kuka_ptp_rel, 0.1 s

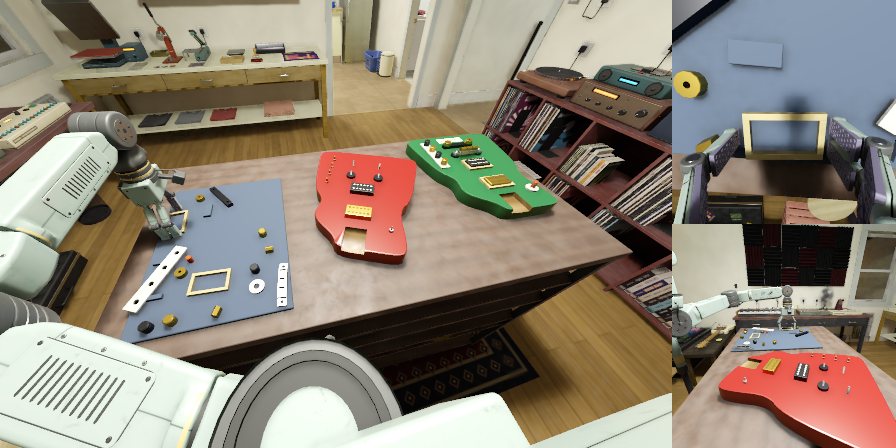R joints -70 100 86 77 81 96 79, 737 306 23, 0 0 -100, -100 -6 0, 93. Torso joints 619. Base. Head -14 48. Camera 233 -19 467, 65 -16 -74, -24 -97 0

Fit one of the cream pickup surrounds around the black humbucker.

GRIP(53.0)
